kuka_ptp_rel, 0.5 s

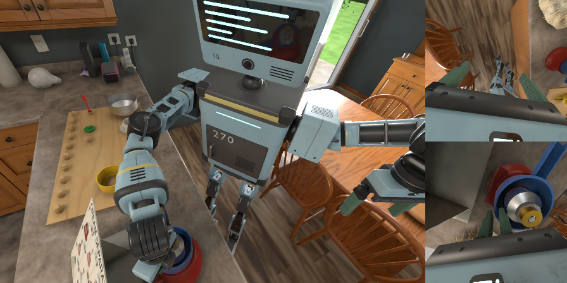R joints 107 -2 -103 49 -75 86 133, 560 -2 166, 0 0 -100, -99 -10 0, 15. L joints 16 116 22 115 128 -104 63, 271 403 388, 0 0 -100, 49 -87 0, 110. Torso joints 515. Base. Camera 652 164 797, -66 -30 -69, -47 88 6

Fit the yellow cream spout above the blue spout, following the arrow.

R: PTP_REL {A1 6.42, A2 10.09, A3 0.87, A4 13.30, A5 2.26, A6 2.36, A7 -14.82}
L: PTP_REL {A1 0.17, A2 -0.05, A3 0.01, A4 -0.02, A5 0.00, A6 -0.10, A7 0.00}
